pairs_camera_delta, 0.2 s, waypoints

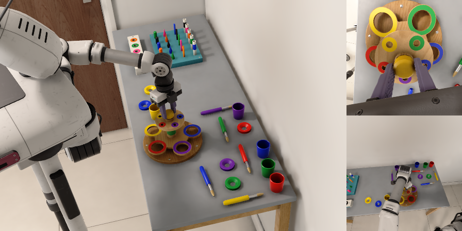R -17 -11 1774, 10 73 67, 77 -49 42, 34. Base. Camera 1334, -10 -74 -67

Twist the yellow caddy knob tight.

position x=+0 y=+1 z=-1 rotation rx=+2.7 ry=+21.4 rz=+20.1 grip=-8 | base forward=+0 left=+0 turn_left=+0.0
